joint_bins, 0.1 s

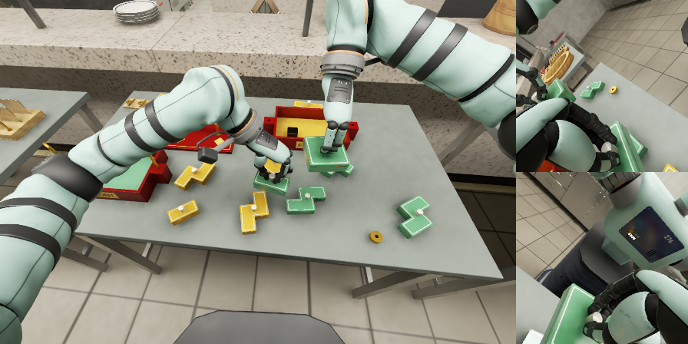R joints 95 46 -59 82 -112 148 21, 456 -120 242, 0 0 -100, -98 22 0, 7, tips 14 29 104, 21 49 106, 6 49 105. L joints 73 36 -43 108 115 -94 11, 429 -18 169, 0 0 -100, 9 100 0, 7, tips 12 -28 104, 20 -46 106, 5 -48 105. Torso joints 191. Base. Camera 175 -2 521, 60 3 -80, 4 -100 -1

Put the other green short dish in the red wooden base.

128 129 128 129 128 128 128 0 128 128 128 128 128 128 128 128 128 129 128 128 128 128 128 129 0 128 128 128 128 128 128 128 128 128 128 133 148 131
